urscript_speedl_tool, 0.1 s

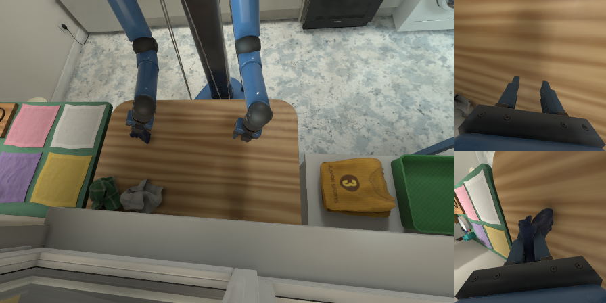R -490 766 378, -58 81 2, 81 58 -3, 19. L -36 788 328, -31 95 7, 93 31 -20, 44. Base. Camera 1028, -11 94 32, 99 12 0

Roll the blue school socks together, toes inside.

speedl(in_tool([-0.001, -0.004, 0.000, 0.03, -0.02, 0.00]), a=5) # right
rq_move(207) # right
speedl(in_tool([0.000, 0.000, 0.000, 0.00, 0.00, 0.00]), a=5) # left
rq_move(135) # left
set_base([0.000, 0.000, 0.00])
